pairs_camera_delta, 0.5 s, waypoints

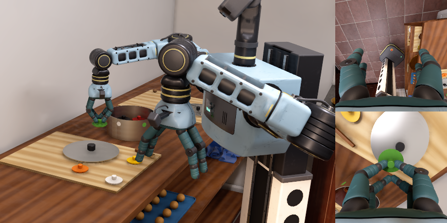R -250 24 1922, -7 95 31, -97 1 -23, 10, tips 19 -13 130, 19 13 130, -19 5 127, -19 -5 127. L 7 103 1087, -6 95 31, -86 -21 47, 112, tips 19 66 131, 19 -66 131, -19 -66 131, -19 66 131. Base. Camera 1536, 6 -95 -30

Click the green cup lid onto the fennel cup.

R: position x=-1 y=+1 z=+2 rotation rx=-0.1 ry=+0.0 rz=+0.0 grip=-10 thumb thumb_x=+0 thumb_y=+16 thumb_z=-7 index index_x=+0 index_y=-25 index_z=-13 middle middle_x=+0 middle_y=-17 middle_z=-10 ring ring_x=+0 ring_y=+17 ring_z=-10 | L: position x=-1 y=-1 z=+2 | base forward=-103 left=-87 turn_left=-2.4
